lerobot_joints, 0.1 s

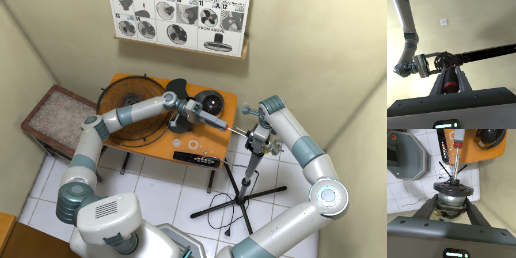R joints 113 32 -110 93 -72 83 -32, 640 -182 984, 0 -2 -100, 100 -2 0, 81. L joints 51 34 -57 89 -36 46 5, 637 -15 953, 1 -100 3, 6 -3 -100, 30. Torso joints 626. Base. Camera 37 -262 2259, 36 24 -90, 50 -87 -3
{"right_j1.pos": 113.1, "right_j2.pos": 31.8, "right_j3.pos": -109.8, "right_j4.pos": 93.1, "right_j5.pos": -71.6, "right_j6.pos": 83.0, "right_j7.pos": -32.3, "right_grip.pos": 64, "left_j1.pos": 51.4, "left_j2.pos": 34.1, "left_j3.pos": -57.2, "left_j4.pos": 89.4, "left_j5.pos": -36.3, "left_j6.pos": 45.8, "left_j7.pos": 4.9, "left_grip.pos": 23, "t1.pos": 626.3, "forward.pos": 0.0, "left.pos": 0.0, "turn_left.pos": 0.0}

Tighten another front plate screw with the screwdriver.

{"right_j1.pos": 113.1, "right_j2.pos": 31.8, "right_j3.pos": -109.8, "right_j4.pos": 93.2, "right_j5.pos": -71.6, "right_j6.pos": 82.9, "right_j7.pos": -32.3, "right_grip.pos": 56, "left_j1.pos": 51.5, "left_j2.pos": 34.2, "left_j3.pos": -57.3, "left_j4.pos": 89.5, "left_j5.pos": -36.4, "left_j6.pos": 45.6, "left_j7.pos": 5.3, "left_grip.pos": 16, "t1.pos": 626.3, "forward.pos": 0.0, "left.pos": 0.0, "turn_left.pos": 0.0}
